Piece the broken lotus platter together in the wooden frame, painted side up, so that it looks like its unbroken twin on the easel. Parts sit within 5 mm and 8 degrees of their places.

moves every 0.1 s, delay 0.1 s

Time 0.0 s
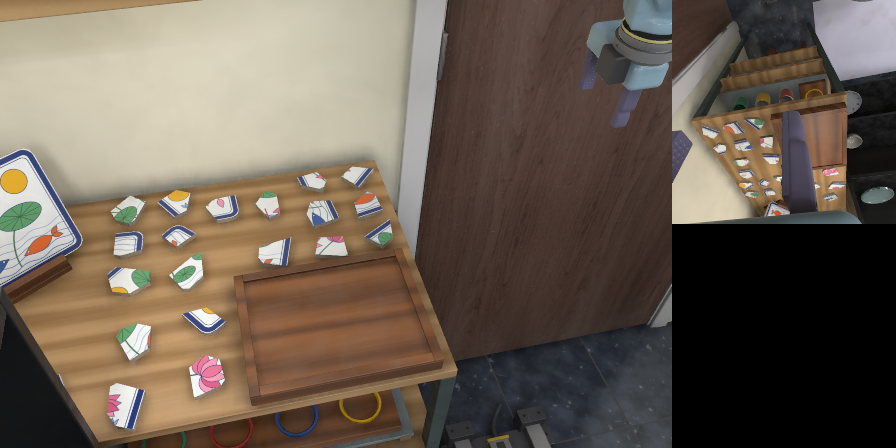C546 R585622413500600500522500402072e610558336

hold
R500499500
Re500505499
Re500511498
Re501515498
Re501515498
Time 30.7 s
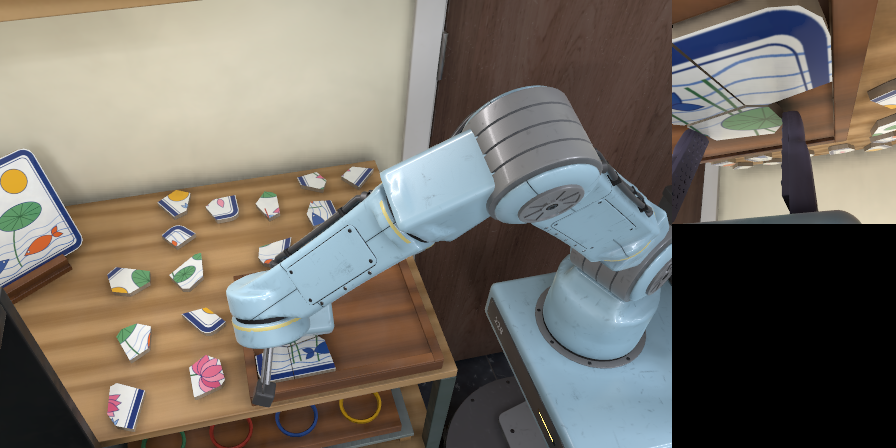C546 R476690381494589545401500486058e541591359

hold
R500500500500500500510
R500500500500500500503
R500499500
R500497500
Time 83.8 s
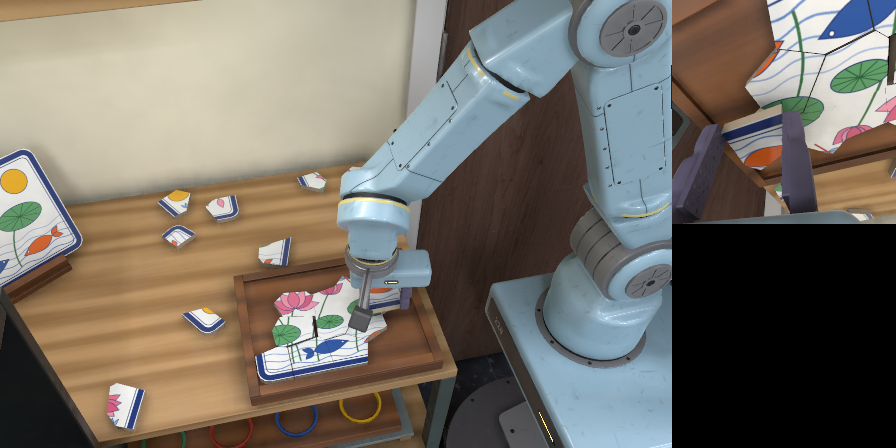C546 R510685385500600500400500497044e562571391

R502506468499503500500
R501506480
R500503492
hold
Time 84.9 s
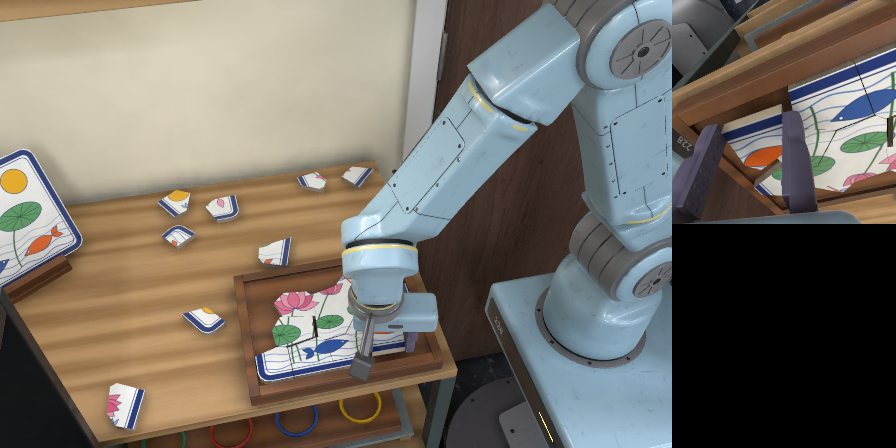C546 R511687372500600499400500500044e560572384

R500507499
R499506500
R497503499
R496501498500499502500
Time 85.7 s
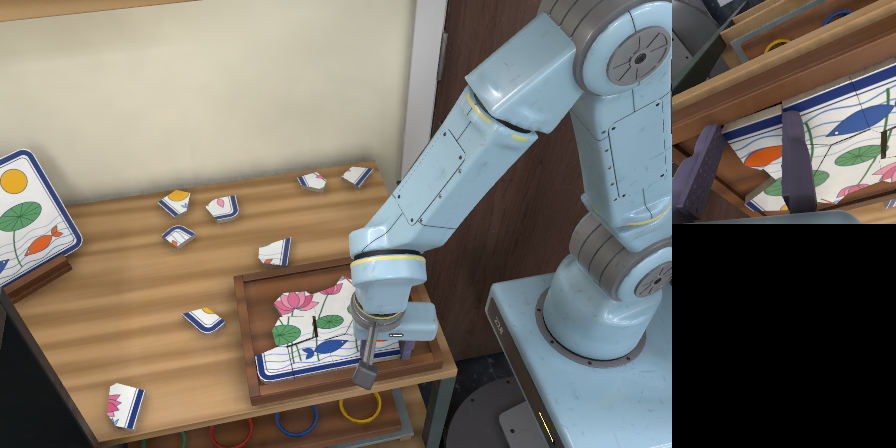C546 R509690371491600499400491498044e559572383

hold
hold
hold
R500500500500500500510
R500500500500500500503
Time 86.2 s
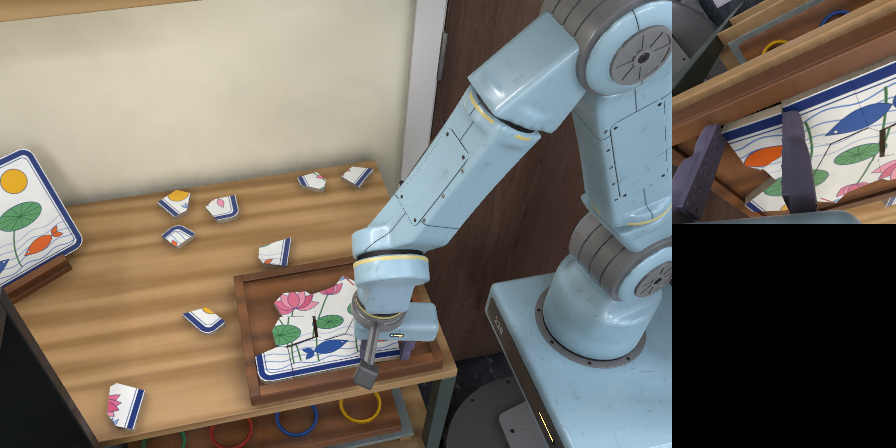C546 R509690371491600499400491498044e560572383

R500499500
R500497500
R498494502500497500500
R494491505500492500500
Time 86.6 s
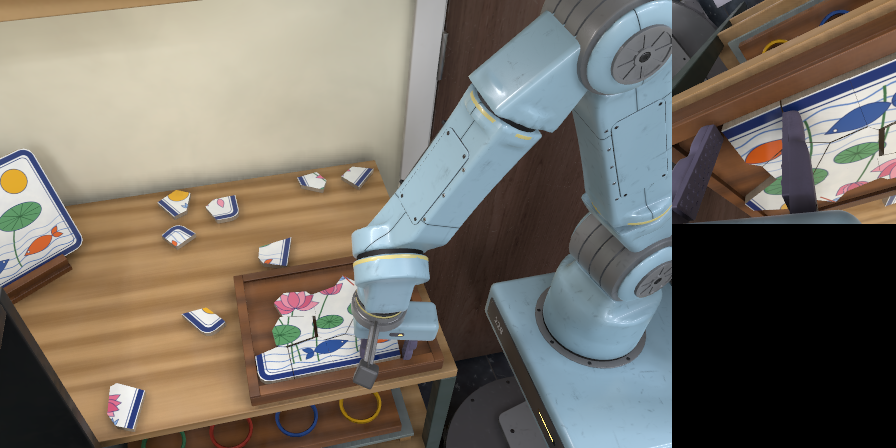C546 R509689371491600499400491498047e560572383

R489490509499485500500
R484491514497476499500
R480493518497470498500
R477497520497466497500e481506527
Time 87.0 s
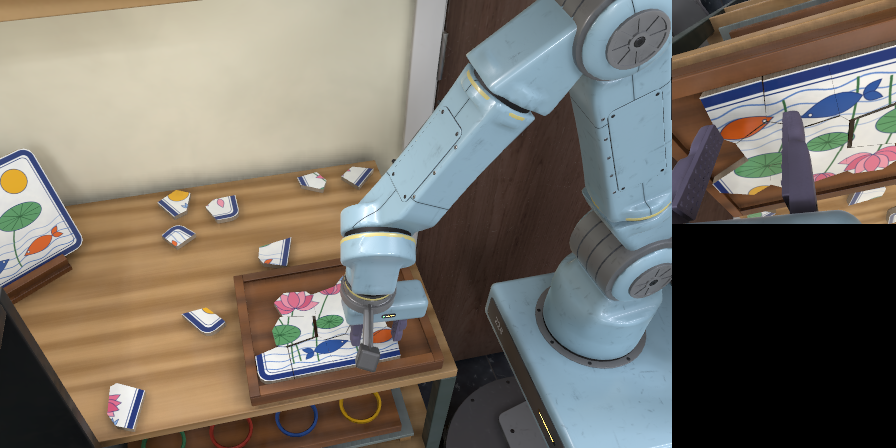C546 R505685375492600495403491476047e560572388

R477499519497465497500
R476500521497463497500
R475500522498461497500
R473501524499458496500
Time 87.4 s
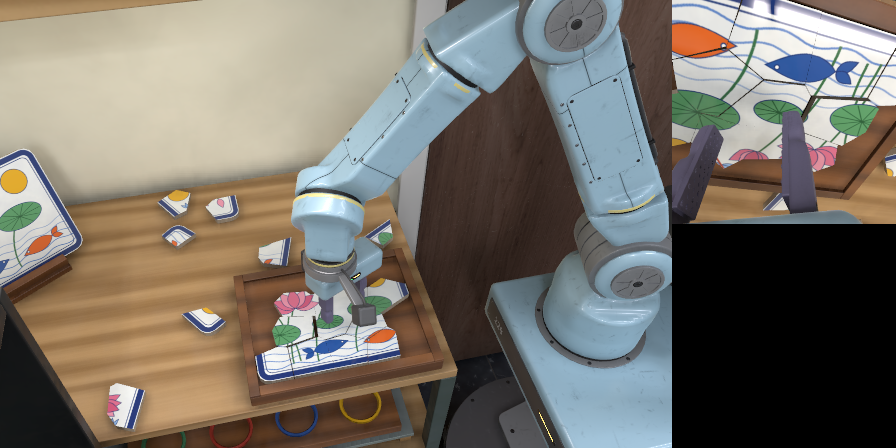C546 R495684384500599489429492430047e551575400

R472501525499456495500
R471500525500455495500
R470500526501454495500
R471500526501454496500
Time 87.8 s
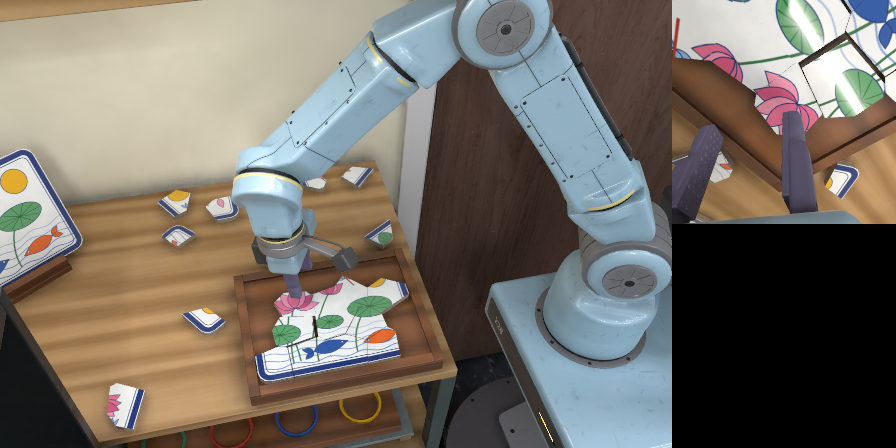C546 R482684395514599492486494401047e538583409

R471500526502455496500
R471500526503455496500
R470501525504454497500
R471501525504454498500
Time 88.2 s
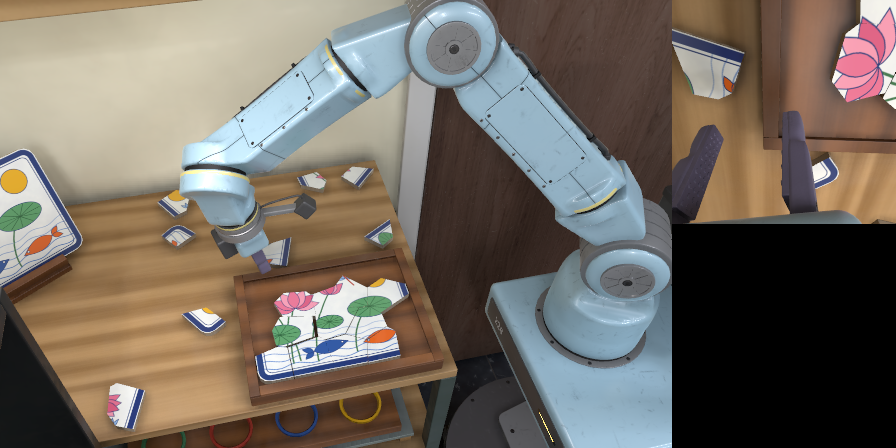C546 R469684407521597508552496415047e528593413

R471500526505454498500
R470500526505454499500e492511508
R470500526505453500500e495508511
R471500526505454501500e498505512
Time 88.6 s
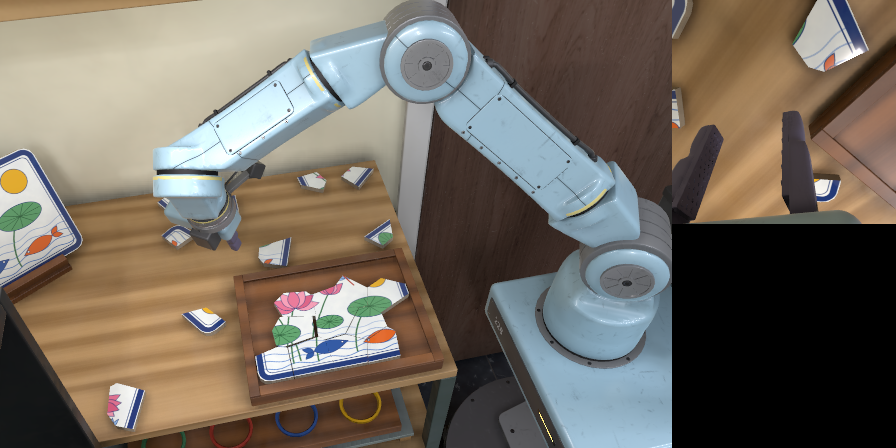C546 R457684418512596527594497467047e523599415

R470500525505453502500
R471501525504454502500
R472502524504456503500
R475507522503461504500
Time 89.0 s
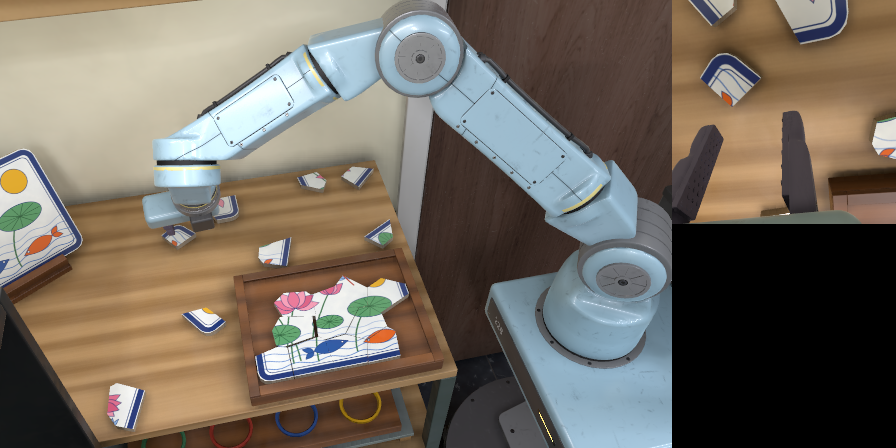C546 R444685430488593534593499536047e523601422

R481513516502469503500
R487516510501479502500
R493514504500489501500
R498509501
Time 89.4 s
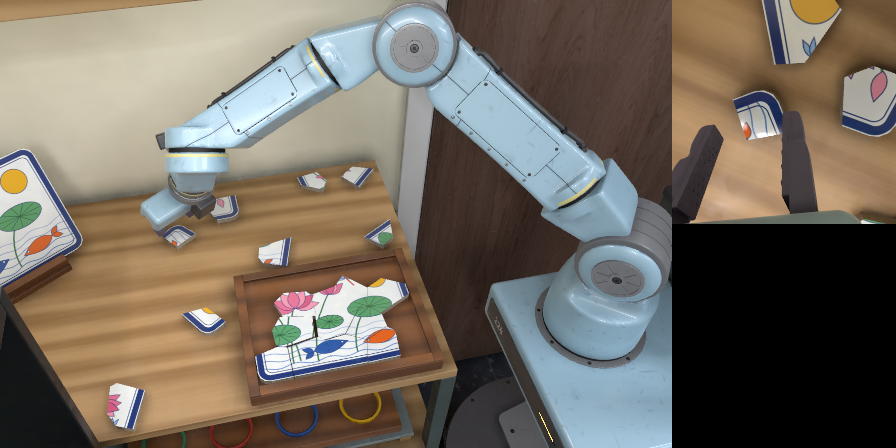C546 R435689437470591528567500574047e523605431

R500505500
hold
R500500500
hold
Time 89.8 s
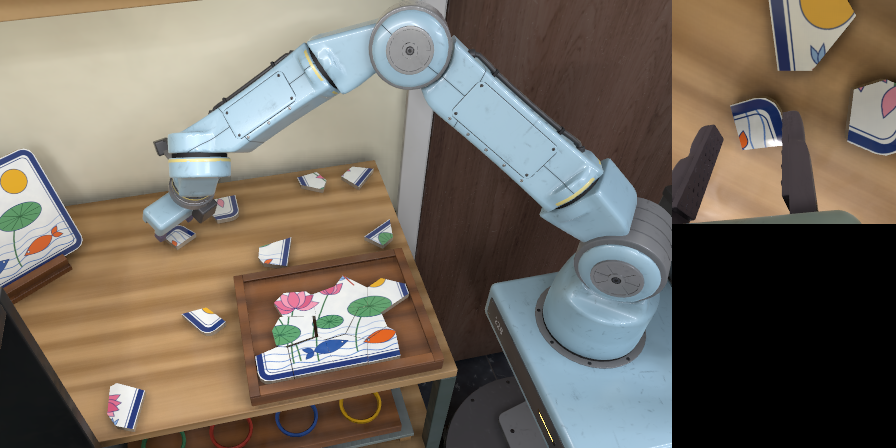C546 R435692438469591526565500576047e522606432

hold
R500505500
R500509500500500501500
R500510500
R500507499
hold
